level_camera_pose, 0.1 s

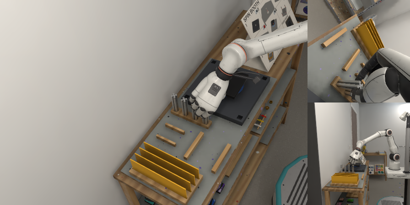R 53 1042 869, -26 90 36, -56 17 -81, 6, tips 21 47 177, 22 86 178, 9 62 105, -14 57 94, -30 56 85. Base. Camera 1159, -11 74 67, 99 15 0
R513760467474590536444517419006t500500500i500500500m500500500r500500500l500500500 B500500500

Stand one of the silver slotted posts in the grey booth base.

R513761467474590536444517419000t501512496i502488496m500500495r500500496l501500496
